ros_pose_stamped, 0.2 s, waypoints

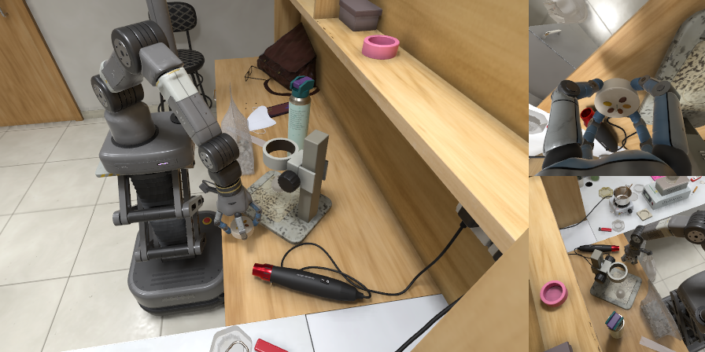R 383 307 62, 10 13 -99, -12 99 11, 54, tips 0 -33 123, 34 0 123, 0 34 123, -33 0 123. Camera 860 313 674, -73 9 -68, 14 99 -2
pose: {position: {x: 0.3830, y: 0.3073, z: 0.0624}, orientation: {x: -0.057, y: 0.995, z: 0.061, w: 0.056}}
gripper: {position: 0.0536}
thumb: {thumb_x: 0.0000, thumb_y: -0.0333, thumb_z: 0.1227}
index: {index_x: 0.0337, index_y: 0.0000, index_z: 0.1227}
middle: {middle_x: 0.0000, middle_y: 0.0337, middle_z: 0.1226}
ring: {ring_x: -0.0334, ring_y: 0.0000, ring_z: 0.1225}

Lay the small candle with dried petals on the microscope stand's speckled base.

pose: {position: {x: 0.3350, y: 0.3240, z: 0.0624}, orientation: {x: -0.149, y: 0.985, z: 0.068, w: 0.045}}
gripper: {position: 0.0394}
thumb: {thumb_x: 0.0000, thumb_y: -0.0225, thumb_z: 0.1193}
index: {index_x: 0.0172, index_y: 0.0000, index_z: 0.1177}
middle: {middle_x: 0.0000, middle_y: 0.0173, middle_z: 0.1177}
ring: {ring_x: -0.0170, ring_y: 0.0000, ring_z: 0.1176}
